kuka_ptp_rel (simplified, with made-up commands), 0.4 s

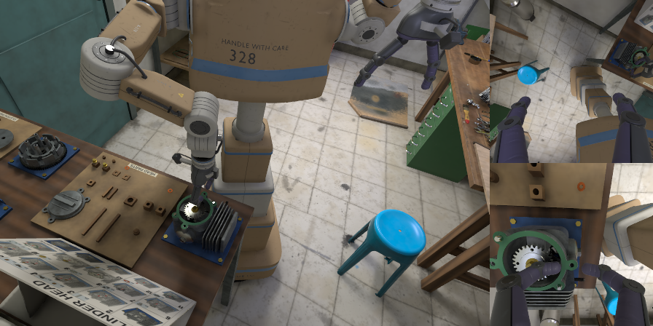R joints 89 20 -111 105 -69 -5 21, 335 -166 82, -2 1 -100, -89 45 2, 29, tips 0 -23 130, 0 22 131. L joints 164 10 -140 92 -65 70 -116, 345 221 485, 0 0 -100, 0 -100 0, 126, tips 0 75 146, 0 -74 147. Torso joints 632. Base. Camera 841 -165 790, -66 14 -74, 9 99 10

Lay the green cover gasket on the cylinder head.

R: PTP_REL {A1 2.46, A2 0.57, A3 1.66, A4 2.29, A5 -1.99, A6 2.07, A7 1.79}
R: GRIP(30.4)
L: PTP_REL {A1 0.05, A2 0.05, A3 0.04, A4 0.08, A5 -0.01, A6 -0.02, A7 0.04}
